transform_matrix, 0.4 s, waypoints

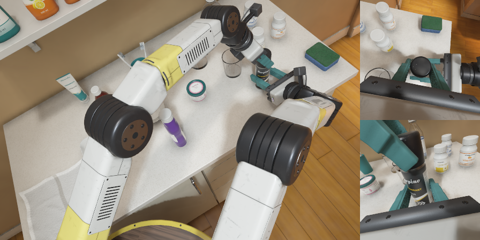R 822 -151 54, 63 70 -34, 74 -67 0, 47. L 817 -157 141, 33 -37 -87, -74 -67 0, 47. Camera 235 -215 843, 40 32 -86, 28 -94 -22
right matrix: 0.233 0.743 0.628 0.822 0.253 -0.670 0.698 -0.151 0.939 -0.004 -0.344 0.054; gripper: 0.047
left matrix: 0.581 -0.744 0.330 0.817 -0.644 -0.668 -0.373 -0.157 0.498 0.004 -0.867 0.141; gripper: 0.047

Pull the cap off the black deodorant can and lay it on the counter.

right matrix: 0.232 0.743 0.628 0.823 0.254 -0.669 0.698 -0.151 0.939 -0.002 -0.344 0.054; gripper: 0.037
left matrix: 0.580 -0.744 0.333 0.817 -0.645 -0.668 -0.371 -0.157 0.498 0.000 -0.867 0.145; gripper: 0.037
